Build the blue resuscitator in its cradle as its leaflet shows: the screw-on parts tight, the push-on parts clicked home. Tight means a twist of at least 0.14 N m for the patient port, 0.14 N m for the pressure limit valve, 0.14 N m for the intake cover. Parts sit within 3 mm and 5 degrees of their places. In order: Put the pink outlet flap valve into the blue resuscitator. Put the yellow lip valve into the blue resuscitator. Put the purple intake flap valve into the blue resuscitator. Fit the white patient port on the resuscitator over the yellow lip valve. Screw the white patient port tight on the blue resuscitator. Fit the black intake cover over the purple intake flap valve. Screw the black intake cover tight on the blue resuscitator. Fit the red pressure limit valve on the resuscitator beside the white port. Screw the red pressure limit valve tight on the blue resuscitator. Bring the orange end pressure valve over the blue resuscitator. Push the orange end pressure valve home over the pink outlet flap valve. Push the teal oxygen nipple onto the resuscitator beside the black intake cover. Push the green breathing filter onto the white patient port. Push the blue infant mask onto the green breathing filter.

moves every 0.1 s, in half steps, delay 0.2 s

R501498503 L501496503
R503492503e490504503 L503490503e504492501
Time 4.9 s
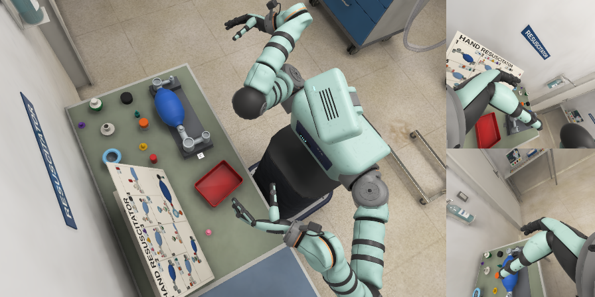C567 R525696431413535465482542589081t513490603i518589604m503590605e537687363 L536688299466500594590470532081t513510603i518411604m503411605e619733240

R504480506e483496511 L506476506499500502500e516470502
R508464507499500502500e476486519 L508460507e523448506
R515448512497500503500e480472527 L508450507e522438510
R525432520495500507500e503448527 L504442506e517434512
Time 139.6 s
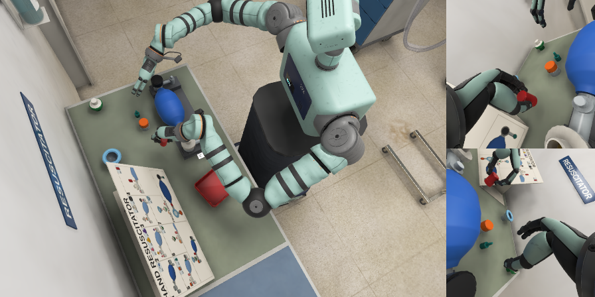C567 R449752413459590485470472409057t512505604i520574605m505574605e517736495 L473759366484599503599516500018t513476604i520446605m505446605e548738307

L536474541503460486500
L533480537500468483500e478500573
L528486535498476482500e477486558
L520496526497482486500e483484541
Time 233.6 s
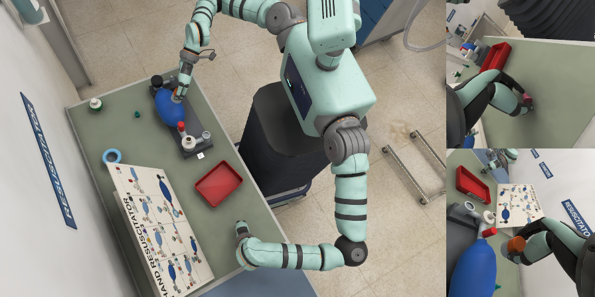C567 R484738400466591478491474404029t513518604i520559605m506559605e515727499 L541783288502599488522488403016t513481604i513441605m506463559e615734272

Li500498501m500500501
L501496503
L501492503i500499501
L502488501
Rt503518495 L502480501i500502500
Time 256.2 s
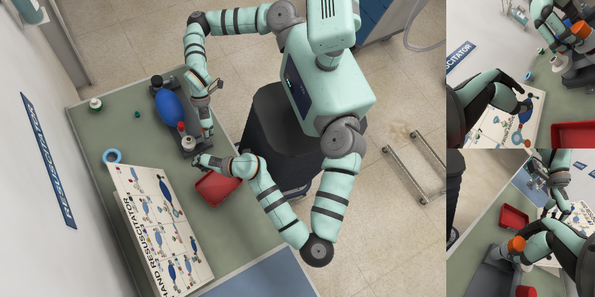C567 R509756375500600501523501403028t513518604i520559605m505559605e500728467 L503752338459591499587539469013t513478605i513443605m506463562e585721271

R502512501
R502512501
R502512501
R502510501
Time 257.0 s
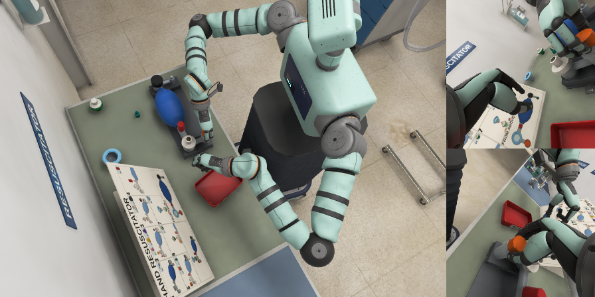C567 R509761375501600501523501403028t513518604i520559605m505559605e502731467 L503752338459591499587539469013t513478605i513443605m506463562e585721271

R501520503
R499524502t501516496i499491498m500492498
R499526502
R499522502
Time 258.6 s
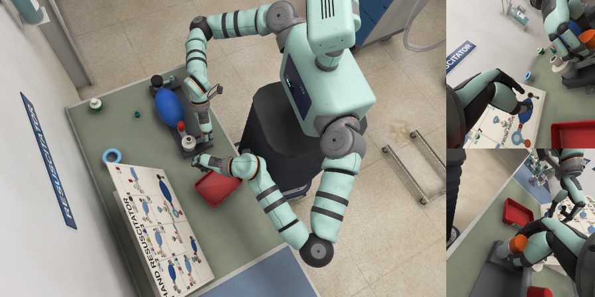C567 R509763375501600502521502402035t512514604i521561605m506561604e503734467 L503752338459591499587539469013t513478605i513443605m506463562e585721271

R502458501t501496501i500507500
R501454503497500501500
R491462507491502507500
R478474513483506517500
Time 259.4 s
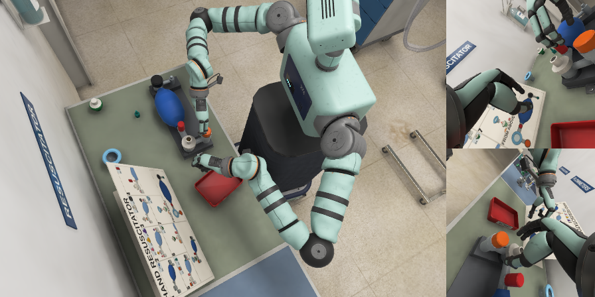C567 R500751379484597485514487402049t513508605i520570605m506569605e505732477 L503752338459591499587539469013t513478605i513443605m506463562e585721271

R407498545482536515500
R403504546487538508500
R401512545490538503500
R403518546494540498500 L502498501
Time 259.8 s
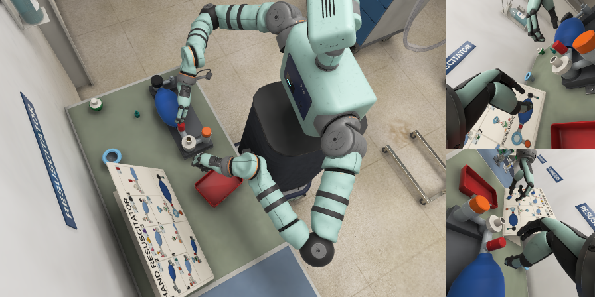C567 R482750387469592477495474404049t513508605i520570605m506569605e511737486 L503752338459591499587539469013t513478605i513443605m506463562e585721271

R409524546494538498500
R417530542496534499500
R430534536496528499500
R442532530496522501500e512528490
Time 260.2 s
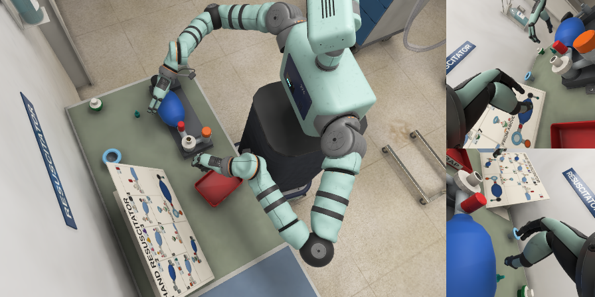C567 R461755397464591481469469410049t513508605i520570605m506569605e514739489 L503752338459591499587539469013t513478605i513443605m506463562e585721271

R455528526495516502500e512526490
R465524519494512504500e509518493
R481514510
hold
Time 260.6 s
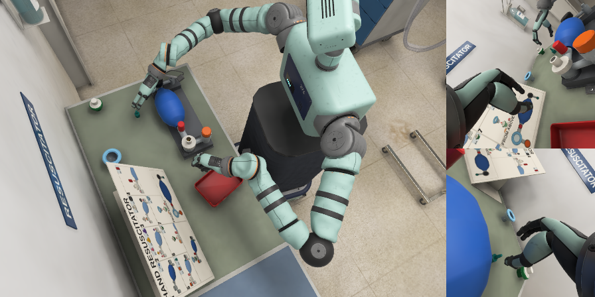C567 R448762403461591484456466417049t513508605i520570605m506569605e517744488 L503752338459591499587539469013t513478605i513443605m506463562e585721271

hold
hold
hold
hold
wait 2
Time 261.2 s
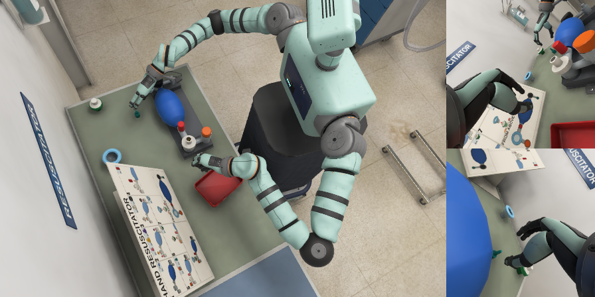C567 R446763404460590484455465418049t513508605i520570605m506569605e517745488 L503752338459591499587539469013t513478605i513443605m506463562e585721271

hold
R503496499
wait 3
R494508498505500487500t500505500i500494500m500495500
R486518493511500474500t500511500i500490500
R482522491513500469500i500495500m500495500
R484520492515502465500t500504499i500495500m500495500
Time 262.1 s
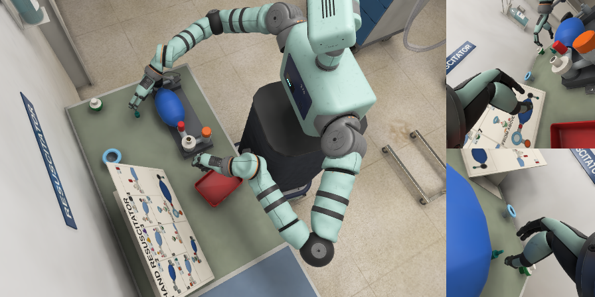C567 R446765403466593486453470417045t513510605i520567605m506567605e516744487 L503752338459591499587539469013t513478605i513443605m506463562e585721271

R487518493515502465500t500503499i500497500m500495500
R489518494511500470500t500502499i499498500m500499500
R495524496508500477500t500508499i499497500m500498499
R498528499507500486500t500499500i499500500m500499500
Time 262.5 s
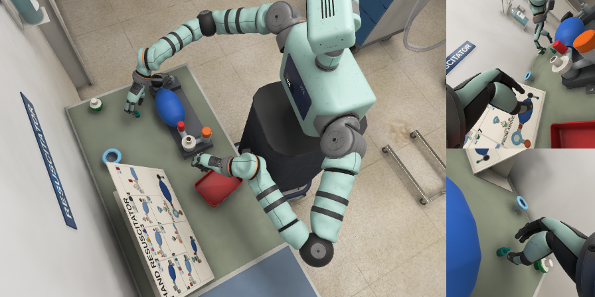C567 R442771402493600497447494415030t513518604i520560605m506561605e506736476 L503752338459591499587539469013t513478605i513443605m506463562e585721271

R500528500t500504499i500497499m500496499
R501524503t500497501i501500500m500499501
R504512501
hold
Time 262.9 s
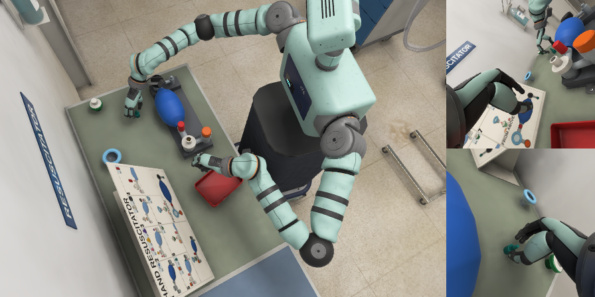C567 R442778402500600500447500415025t513521604i520559605m506559605e506737472 L503752338459591499587539469013t513478605i513443605m506463562e585721271

R502498501
hold
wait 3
R501496503500504500500t500506500i500495500m500494500
hold
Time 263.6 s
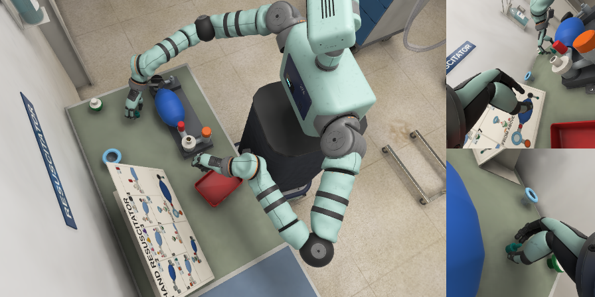C567 R442779402500600500447500415028t513519605i520560605m506560606e506738472 L503752338459591499587539469013t513478605i513443605m506463562e585721271

R503496503500502500500t500506500m500494500
Rt500505500i500495500m500494500
R502496501t500505500i500495500m500494500
Rt500505500m500494500
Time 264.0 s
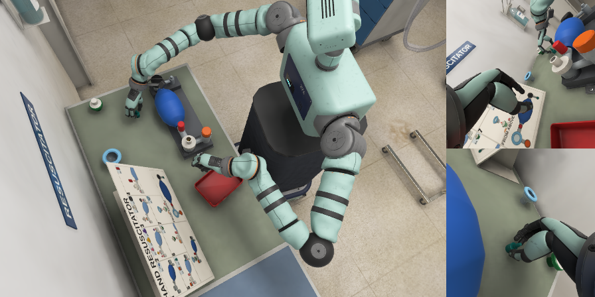C567 R442778402500600500445500416017t513524605i520555605m506554606e506738473 L503752338459591499587539469013t513478605i513443605m506463562e585721271

Rt500505500i499495500m500494499
Rt500505500i500495500m500494499
Rt499500499i500495500m500499499
Ri500494500
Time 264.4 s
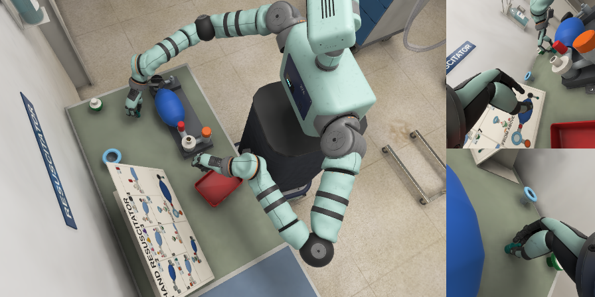C567 R442778402500600500445500416006t513529605i520549605m506547606e506738473 L503752338459591499587539469013t513478605i513443605m506463562e585721271

Rt500505498i499499499m499498499
R502494501t501511498i499498499m499496499
R502482501t502510498i499500499
R504468501499500502500t501507499
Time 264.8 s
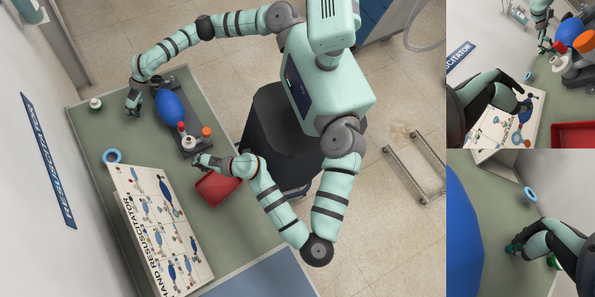C567 R442778402500600500445500416003t512530604i520546606m505546605e506738473 L503752338459591499587539469013t513478605i513443605m506463562e585721271

R511460506497496509500t501505498i499496498
R519456511494490517500t501506498i499494497
R534444523491484524500
R549432535492476529500t501507498m500498499
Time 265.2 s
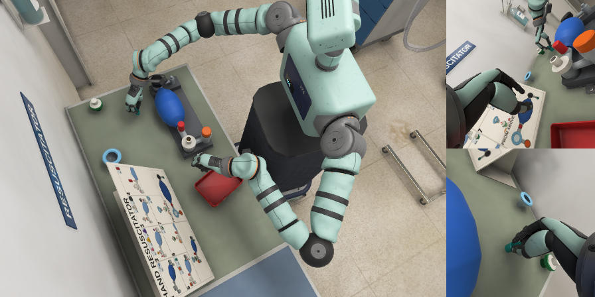C567 R443772402495600499447496415000t513533604i520548606m505544605e506736475 L503752338459591499587539469013t513478605i513443605m506463562e585721271

R562428548496470524500t501508497i498494498m500497498
R567430556503466516500t501509497
R570438565508466507500
R570452572511468498500i498493498e533456567
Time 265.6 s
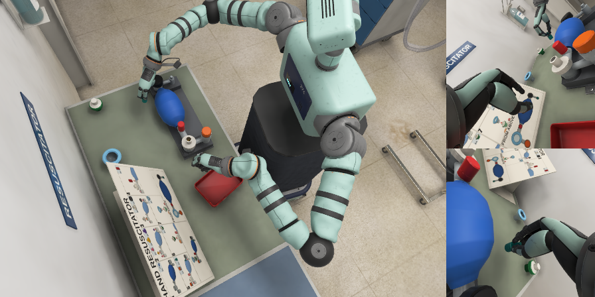C567 R454758411477597492466484407000t513534604i520548605m505543604e512734491 L503752338459591499587539469013t513478605i513443605m506463562e585721271

R563472573510472489500
R553488572511476481500
R540502565511482476500
R530514553509488474500
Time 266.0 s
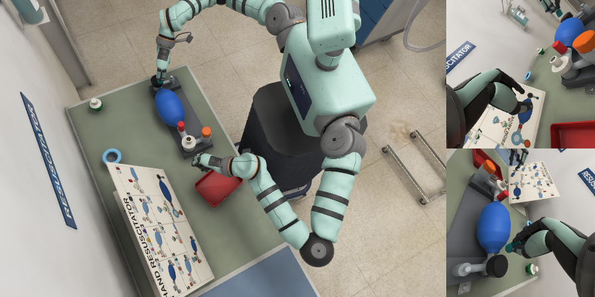C567 R468750426481598494487492401000t513534604i520548606m505543603e520724506 L503752338459591499587539469013t513478605i513443605m506463562e585721271

R519522536506492477500i499491497m500499500
R509522522504496484500
R505514510503498492500
Rt501505498i498494497m500499500
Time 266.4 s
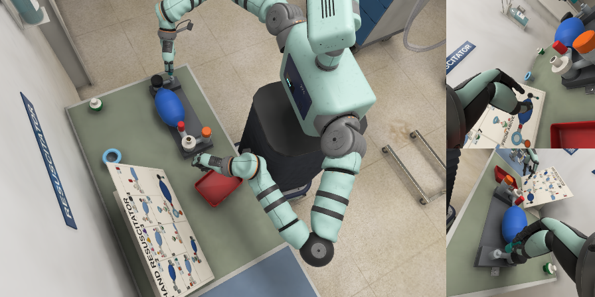C567 R474754437499600499495499400000t513534604i520547606m505543604e524720512 L503752338459591499587539469013t513478605i513443605m506463562e585721271

Ri498495498
hold
hold
hold
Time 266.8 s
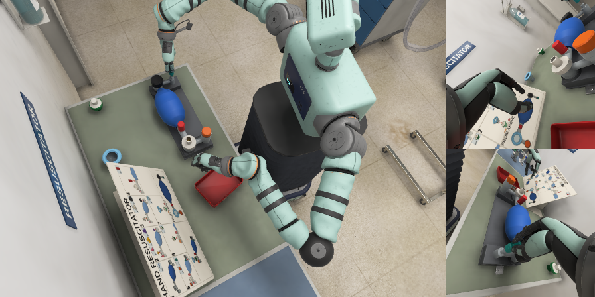C567 R474755437500600500496500400000t512533604i520547605m505542604e524720511 L503752338459591499587539469013t513478605i513443605m506463562e585721271

hold
R502504501496500499500
R501514503494500500500
R499516502493498502500
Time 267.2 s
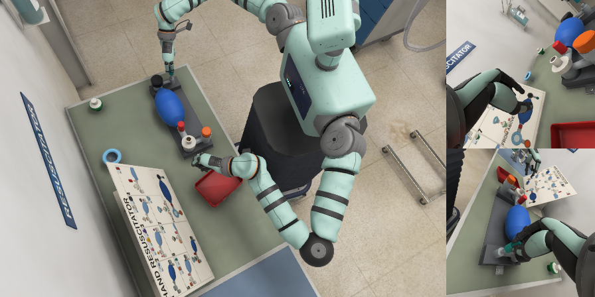C567 R474755437500600499496499400000t513533604i520548605m505542604e524720511 L503752338459591499587539469013t513478605i513443605m506463562e585721271

R499516502493498502500
R502512501
R503508499
R503508499i499493497m500501500
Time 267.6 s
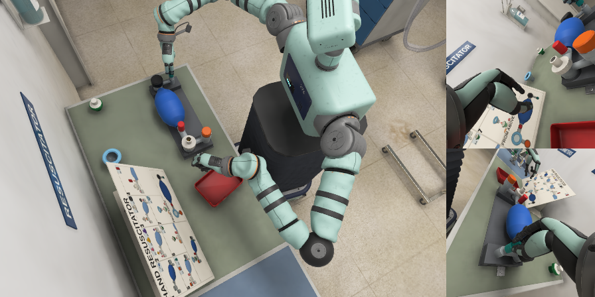C567 R473759438500600494497494400000t513533604i520548605m505542604e525723512 L503752338459591499587539469013t513478605i513443605m506463562e585721271

R502508501
R502508501
R502506501
R502502501
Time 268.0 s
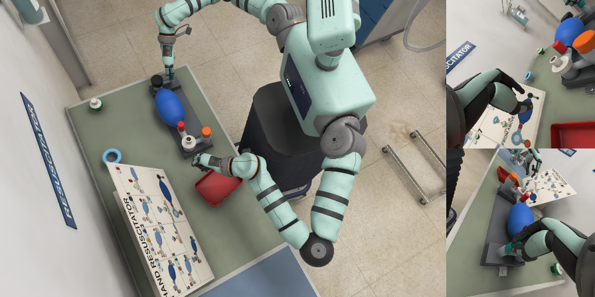C567 R473762437500600494497494400000t512534604i521547605m505542604e526725511 L503752338459591499587539469013t513478605i513443605m506463562e585721271

hold
Rt501506498i499497499m500499500
Rt501507498
R503500499t501509497i498496499m500498499
